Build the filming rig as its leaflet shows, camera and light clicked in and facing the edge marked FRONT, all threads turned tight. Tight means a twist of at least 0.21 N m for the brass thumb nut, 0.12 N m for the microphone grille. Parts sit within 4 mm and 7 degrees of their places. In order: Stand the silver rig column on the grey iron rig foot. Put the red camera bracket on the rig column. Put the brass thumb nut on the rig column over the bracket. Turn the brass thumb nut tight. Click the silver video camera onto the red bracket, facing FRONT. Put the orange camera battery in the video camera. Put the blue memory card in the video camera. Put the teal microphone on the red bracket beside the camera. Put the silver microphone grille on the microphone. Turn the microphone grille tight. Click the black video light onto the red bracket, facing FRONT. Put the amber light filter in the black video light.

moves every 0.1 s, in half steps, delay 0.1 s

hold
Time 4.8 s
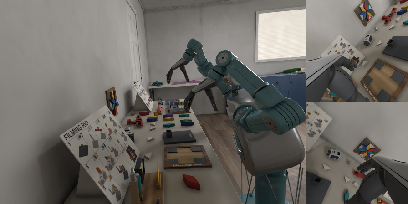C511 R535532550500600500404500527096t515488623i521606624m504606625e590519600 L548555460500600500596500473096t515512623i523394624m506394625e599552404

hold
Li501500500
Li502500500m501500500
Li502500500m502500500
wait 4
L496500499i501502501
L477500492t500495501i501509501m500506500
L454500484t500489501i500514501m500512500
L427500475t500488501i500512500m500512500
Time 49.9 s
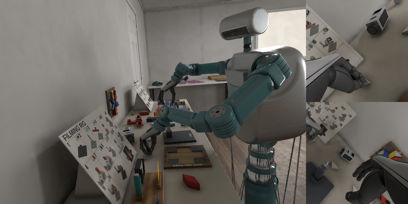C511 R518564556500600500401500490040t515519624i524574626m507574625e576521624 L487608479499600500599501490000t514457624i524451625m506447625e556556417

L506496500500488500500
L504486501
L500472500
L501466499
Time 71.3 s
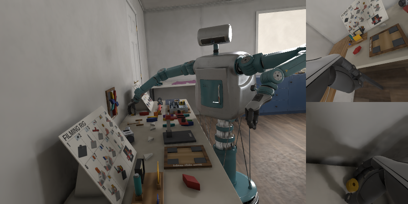C511 R444611688500600501431499572048t515516624i524579625m506578625e520530700 L602576455500600499585500553000t514456624i524449625m506447625e687506492

Re511522505
Re510522504
R500500500e509522503
Re510524501
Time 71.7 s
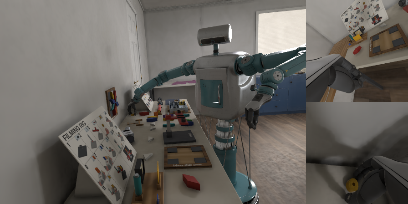C511 R444611689500600501431499572048t515516624i524579625m506578625e522535701 L602576455500600499585500553000t514456624i524449625m506447625e687506492

R499500499e508524500
Re511526500
Re510530498
Re513534498
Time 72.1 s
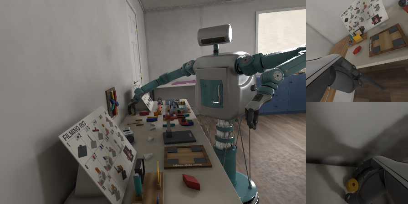C511 R444611688500600501431500572048t515516624i524579625m506578625e524540702 L602576455500600499585500553000t514456624i524449625m506447625e687506492

Re515538495
Re515540493
Re515542490
R499500499e515544484
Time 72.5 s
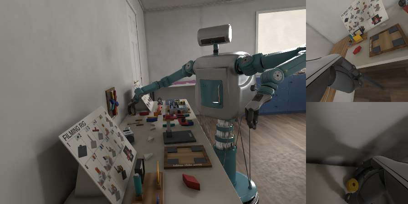C511 R444611688500600501431500572048t515516624i524579625m506578625e527548701 L602576455500600499585500553000t514456624i524449625m506447625e687506492

Re516546480
Re515548476
R500500500e516550471
Re515548464
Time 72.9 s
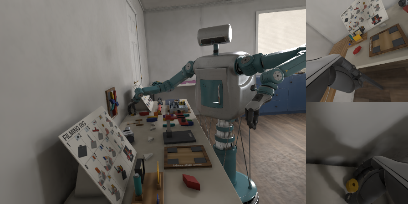C511 R444611688500600500431500572048t515516624i524579625m506578625e530558696 L602577455500600499585500553000t514456624i524449625m506447625e687506492

R501500501e512538470
R501502501e507518484
hold
hold
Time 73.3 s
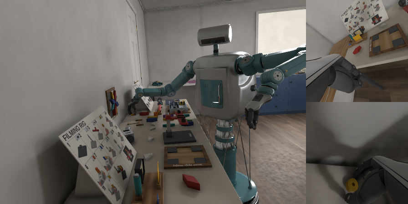C511 R444611688500600500431500572048t515516624i524579625m506578625e532565691 L602577455500600499585500553000t514456624i524449625m506447625e687506492

hold
Rt500504500i500496500m500497500
Rt500506500i500495500m500496500
Ri500495500m500496500
Rt500504500i500495500m500496500
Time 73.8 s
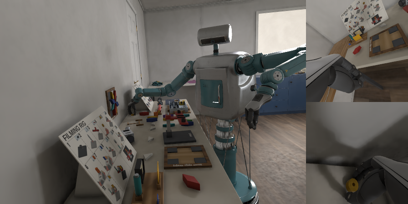C511 R444611688500600501431500572040t515520624i524575625m506575625e532565691 L602577455500600499585500553000t514456624i524449625m506447625e687506492

Rt500504500i500495500m500496500
Ri500495500m500496500
Rt500503500i500495500m500496500
Rt500504500i500495500m500496500
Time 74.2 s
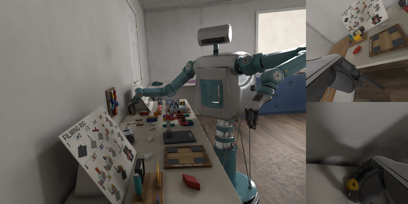C511 R444611688500600501430500572031t515523624i524569625m506570625e532565691 L602577455500600499585500553000t514456624i524449625m506447625e687506492

Rt500504500i500495500m500496500
Rt500499500i499500500m500496501
Rm500496501
Rt500502500i500497500m500499500
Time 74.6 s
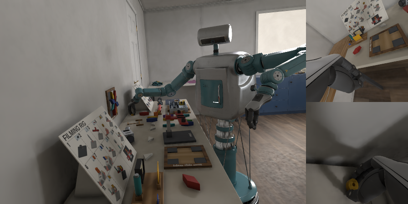C511 R444611688500600501430500572028t515524625i524567626m506566626e532565691 L602577455500600499585500553000t514456624i524449625m506447625e687506492

Rt501515497i500492498m500496498
Rt502521494i499489497m500494496
R500498500m500493497
R500488500t502521494i498489497m499492497
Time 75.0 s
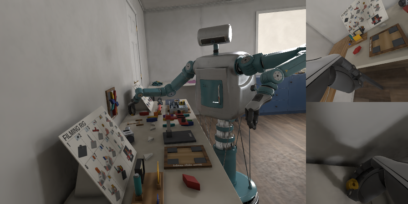C511 R444611688500600501430500572024t515526624i524565626m507565625e532565691 L602577455500600499585500553000t514456624i524449625m506447625e687506492

R500474497500498500500t502520495
R505458489500488500500
R512448478500480500500t502520494i498488496
R520446467500472500500t502523493i498486496m500490496
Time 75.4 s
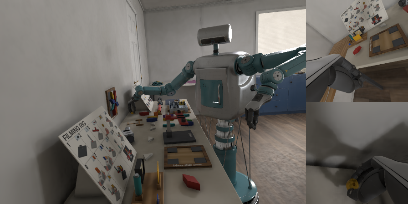C511 R444606687500600501428500569024t515527624i524566626m506565625e532564692 L602577455500600499585500553000t514456624i524449625m506447625e687506492

R527450457500466500500t503526491i498485495m500489495
R529454453500464500500t503527490i497484495m500488495
R530458451499464499500
R530462451500462497500
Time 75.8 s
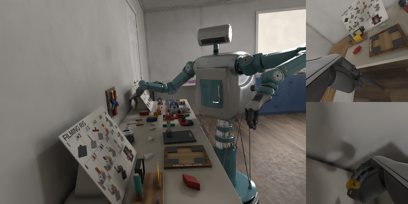C511 R450594678499600501412499548023t515527624i524565626m506565625e536562698 L602576455500600499585500553000t514456624i524449625m506447625e687506492

R530462451500462497500
R530462448499464499500
R529462450500464500500
R530462451500464500500
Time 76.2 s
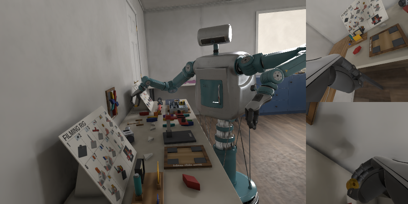C511 R457586667500600501402500522023t515527624i524566626m506565625e538559702 L602577455500600499585500553000t514456624i524449625m506447625e687506492

R530462451499464499500
R529462453499464499500
R526466456499468499500
R522474463499474499500
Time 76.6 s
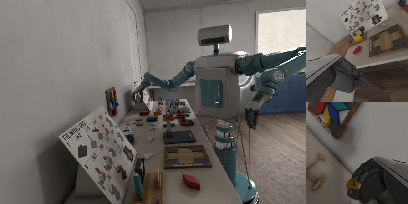C511 R462579658500600501400500498023t515527624i524566626m506565625e537557704 L602576455500600499585500553000t514456624i524449625m506447625e687506492

R516480474500482500500e494486506
R507490487500490500500
hold
hold
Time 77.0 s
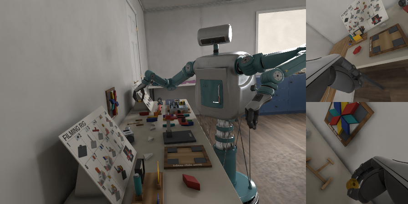C511 R466574652500600501401500484023t515527624i524566626m506565625e536554705 L602576455500600499585500553000t514456624i524449625m506447625e687506492

hold
B500502499
B502507497
B505516492
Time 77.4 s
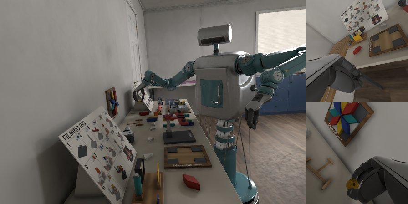C511 R466575652500600501401500484023t515527624i524566626m506565625e536554705 L602576455500600499585500553000t514456624i524449625m506447625e687506491

B507526487
B510536483
B513544479
B515550475
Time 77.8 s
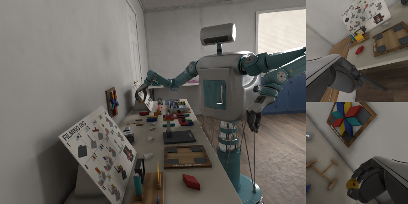C511 R471575646500600500401500488023t515527624i524566626m506565625e543554697 L598576443500600499587500549000t514456624i524449625m506447625e686506479

B516556473
B517560471
B518563469
B519564468
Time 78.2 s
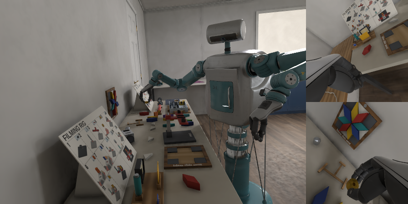C511 R482574633500600500400500497023t515527624i524566626m506565625e557554679 L591576420500600499591500542000t514456624i524449625m506447625e681506450

R500500500 B519563469
B518560470
B517557472
B515552475
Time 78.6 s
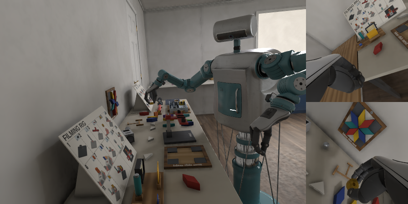C511 R492574619500600501400500507023t515527624i524566626m506565625e571554657 L580577396500600500594500533000t514456624i524449625m506447625e672506417

B513545478
B511537481
Ri497483494 B509529485
B506520490
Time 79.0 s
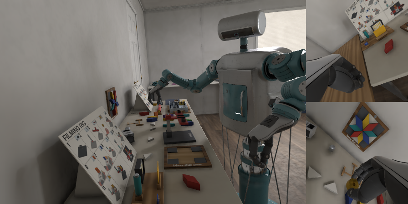C511 R498574608500600501401500513023t515527624i524566626m506565625e580554640 L571577381500600500596500526000t514456624i524449625m506447625e664506393

B502510496
hold
hold
hold
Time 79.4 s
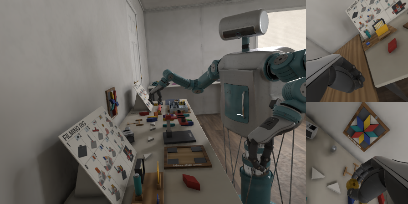C511 R499574606500600501401500514023t515527624i523565626m506565625e582554635 L569577377500600500597500525000t514456624i524449625m506447625e662506387

hold
hold
hold
hold
hold
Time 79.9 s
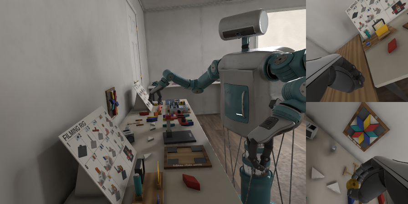C511 R499575606500600501401500514023t515527624i523565626m506565625e582554635 L569576378500600499597500525000t514456624i524449625m506447625e662506387

R503498489500492500500
R506496476500484500500
R509492462500474500500
R510490452500468500500
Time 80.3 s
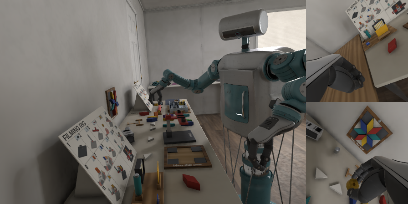C511 R500574603500600501400500506023t515527624i523565626m506565625e582554635 L569576378500600499597500525000t514456624i524449625m506447625e662506387

R511490447500464500500
R513490446500462500500
R514490444500462500500
R513490446500464500500
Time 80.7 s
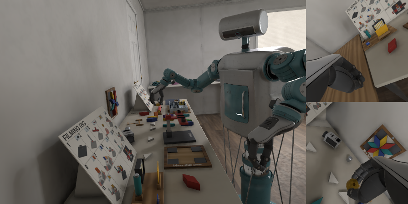C511 R502572591500600501402500479023t515527624i523565626m506565625e580553635 L569576378500600499597500525000t514456624i524449625m506447625e662506387

R513490446500464500500
R511490445499462499500
R511490445499462499500
R513490446500464500500
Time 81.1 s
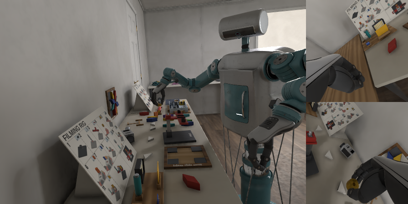C511 R505570579500600501412500453023t515527624i523565626m506565625e576552634 L569576378500600499597500525000t514456624i524449625m506447625e662506387

R513490446499464501500
R513490446499462501500
R513490446500462500500
R513490446500464500500
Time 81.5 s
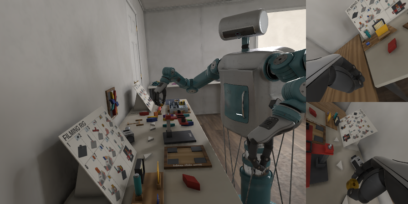C511 R507568568498600501428500431023t515527624i523565626m506565625e570552631 L569576378500600499597500525000t514456624i524449625m506447625e662506387

R513490446499464499500
R513492446499462499500
R511490445500462500500
R513490446500464500500
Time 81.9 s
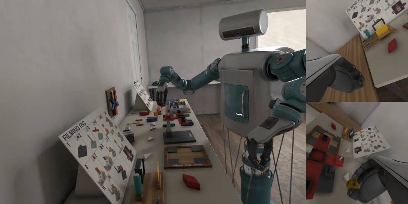C511 R510566557499600501447500415023t515527624i523565626m506565625e563553624 L569576378500600499597500525000t514456624i524449625m506447625e662506387

R513490446500464500500
R513490446500464500500
R511492447500464500500
R511496447500464500500
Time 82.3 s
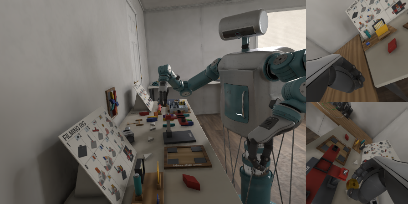C511 R513564544498600501475500403023t515527624i523565626m506565625e555554616 L569576378500600499597500525000t514456624i524449625m506447625e662506387

R513500452500466500500
R510506457499470501500
R508520469499474499500
R504528479499482499500
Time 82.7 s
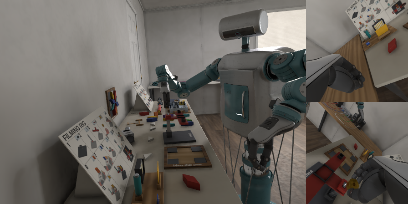C511 R515565534498600500499500400023t515527624i523565626m506565625e549555607 L569577378500600499597500525000t514456624i524449625m506447625e662506387

R501520490500490500500t502526491
hold
hold
hold
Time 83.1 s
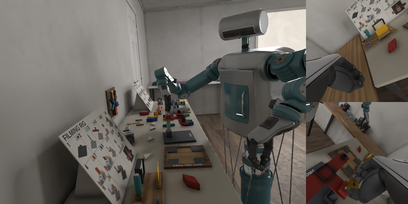C511 R515568532498600500506500400023t515527624i523565626m506565625e548556604 L569577378500600499597500525000t514456624i524449625m506447625e662506387

R500500500
R501502501
R504506501
R503512500
R501516499
R500518500
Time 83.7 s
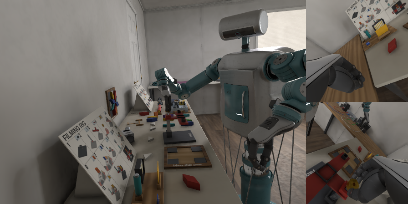C511 R516569532498600500505500400023t515527624i523565626m506565625e549557605 L569576378500600499597500525000t514456624i524449625m506447625e662506387

R499520501
R499516501
R500508500
hold
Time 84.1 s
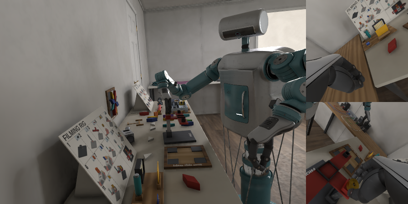C511 R516573532498600499505500400023t514527624i523565626m506565625e551559605 L569576378500600499597500525000t514456624i524449625m506447625e662506387

hold
hold
Re496480518
Re494460533
Re492454534
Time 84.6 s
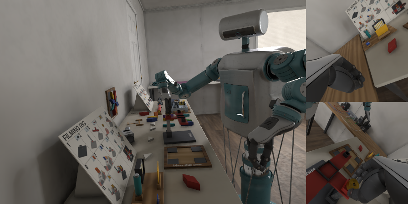C511 R516573532498600500505500400023t514527624i523565626m506565625e550557607 L569577378500600500597500525000t514456624i524449625m506447625e662506387

Re494456530
Re496468521
hold
hold
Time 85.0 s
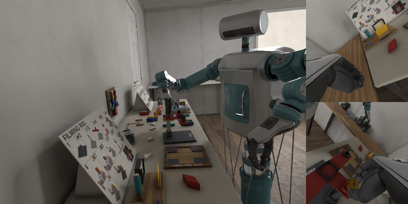C511 R516573532498600500505500400023t514527624i523565625m506565625e549548613 L569576378500600500597500525000t514456624i524449625m506447625e662506387

hold
R499502501
R497500500500508500500
R497500500500542500500
R499502501500578500500
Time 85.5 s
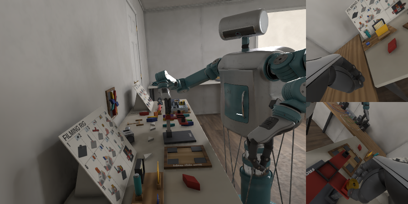C511 R515573532498600500499500400023t514527624i523565625m506565625e549548613 L569577378500600500597500525000t514456624i524449625m506447625e662506387

R500502500497594500500
R500502500497598500500
R500502500497600500500
R500502500497600500500
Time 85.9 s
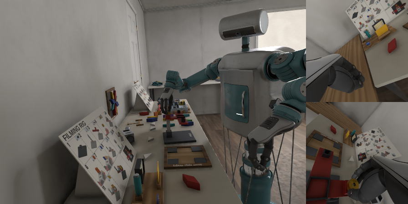C511 R515573532498600500436499423023t514527624i523565625m506565625e552549617 L569576378500600500597500525000t514456624i524449625m506447625e662506387

R499502501497600500500
R497500500499598499500
R499500499499584499500e469516426
R500500497499568499500e462478450
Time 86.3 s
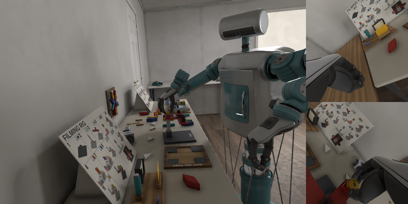C511 R515573532498600499401498484023t514527624i523565625m506565625e548555605 L569577378500600499597500525000t514456624i524449625m506447625e662506387

R500500497500560500500e447418474
R500502497500562500500e437370479
R499502501499568499500e445360467
R500502503499574499500t505527491i498483494m500489496e459378450
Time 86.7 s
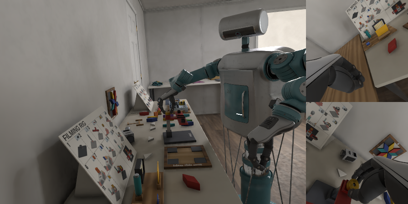C511 R515573532498600500405498530023t513527624i523565625m506565625e538540598 L569576378500600499597500525000t514456624i524449625m506447625e662506387

R500502503499582499500e472396437
R499502501499592499500e483416428
R499502499497598500500e491438431
R500502500497596500500e496454441
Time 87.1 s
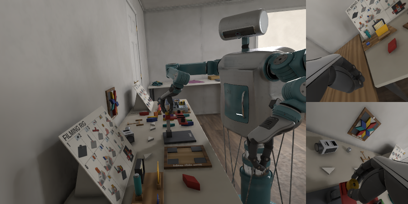C511 R515573532498600500441499581023t514527624i524565625m506565625e531517585 L569576378500600499597500525000t514456624i524449625m506447625e662506387

R500502500499562499500e499470463
R500500500500524500500
hold
hold
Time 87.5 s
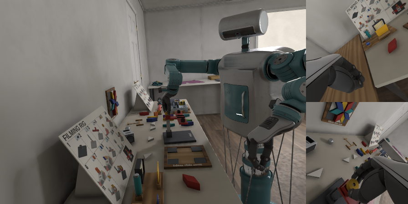C511 R515573532498600500475499597023t514527624i524565625m506565625e531510577 L569576378500600499597500525000t514456624i524449625m506447625e662506387

Rt504523493i498486495m500490496
Rt502510498i499494499m500496499e501488499
Rt500499500i500501500m500501500
R500500500500494500500
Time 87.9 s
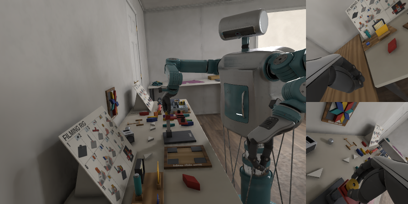C511 R515573533497600500474499597025t514526624i524565626m506565625e531509576 L569576378500600499597500525000t514456624i524449625m506447625e662506387

R500502500500458500500t500499500i500502500m500502500
R499502499500420500500t500499500i500502500m500502500
R500500500503400500500t500496500i500505500m500504500e508478552
R501500501503398500500t500494500i500507500m500508500
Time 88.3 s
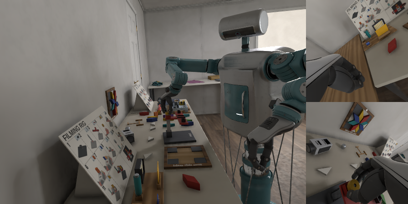C511 R515573532498600499439499579030t514523625i524568626m506568625e531507580 L569577378500600500597500525000t514456624i524449625m506447625e662506387

R500500500503398500500t501495500i500505500m500506500e517482577
R500500500503398500500t501498500m500503500
R500498500501398499500t501501500e533492595
R501498501501398499500
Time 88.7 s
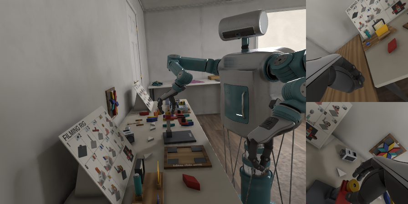C511 R515573532498600500403498525041t515518624i524574626m506574625e535504596 L569577378500600500597500525000t514456624i524449625m506447625e662506387

R501500501501398501500e545500592
R500502500501398501500
R500500500501406499500
R499500501501414499500
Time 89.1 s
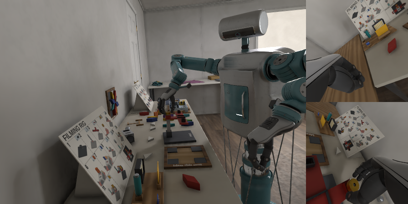C511 R515573532498600501418498443039t515520624i524574626m506574625e544504615 L569577378500600500597500525000t514456624i524449625m506447625e662506387

R499500501501422499500e517484517
R497500500500428500500
R496498499500434500500e497514503
R497500500501434501500e493546504
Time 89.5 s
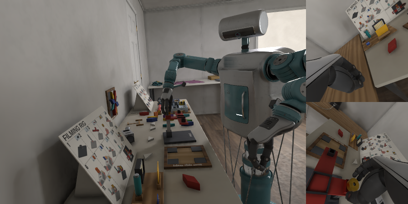C511 R515573532498600500460499408039t515520624i524574626m506574625e548502619 L569576378500600500597500525000t514456624i524449625m506447625e662506387

R500502500501428501500e487564499
R500502500500422500500
R500500500501412499500
R501498499503402500500
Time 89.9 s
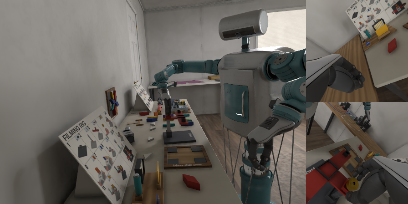C511 R515573533498600500513500401039t515520624i524574626m506574625e545512618 L569576378500600499597500525000t514456624i524449625m506447625e662506387

R501500499501396501500
R500500500501396501500
R500500500503396500500e464504413
R500500500504396501500
